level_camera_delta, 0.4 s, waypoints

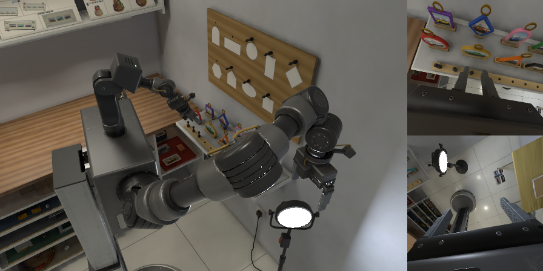R 271 690 590, 0 100 0, 37 0 -93, 110. L -66 1068 1435, 47 82 31, 56 0 -83, 29. Base. Camera 1209, -2 63 77, 100 3 0

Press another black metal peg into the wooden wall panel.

R500500500 L496557498482500528500 B500500500
